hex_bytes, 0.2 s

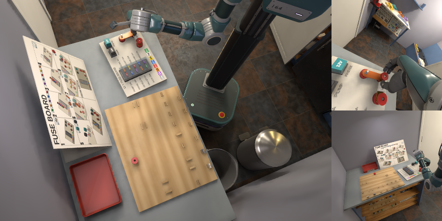R -65 981 705, 0 100 1, -23 -1 97, 28, tips 15 26 125, 24 69 125, 7 69 125, -10 42 63, -21 40 58. Base. Camera 1045, 8 95 31, 100 -8 0

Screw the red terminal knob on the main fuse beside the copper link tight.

8058058057FB802403A4580080080080380F80280181180380D7F6804800800800800800800
